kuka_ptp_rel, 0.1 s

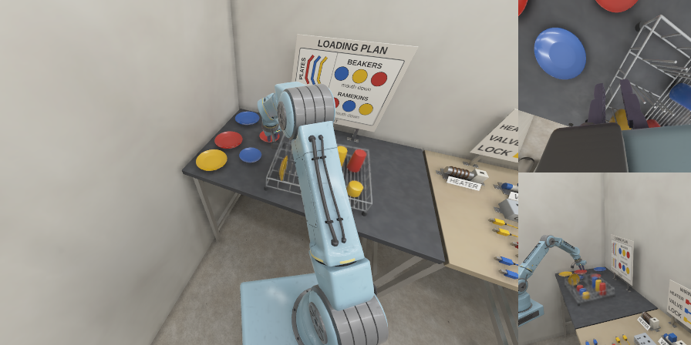R joints -8 45 -4 79 -18 44 -17, 720 45 135, 32 -8 -95, 24 -96 16, 21. Torso joints 542. Base. Camera 19 176 679, 67 -8 -73, -11 -99 0

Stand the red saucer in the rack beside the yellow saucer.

PTP_REL {A1 -1.51, A2 2.94, A3 -1.45, A4 -5.14, A5 -2.75, A6 3.31, A7 -1.54}
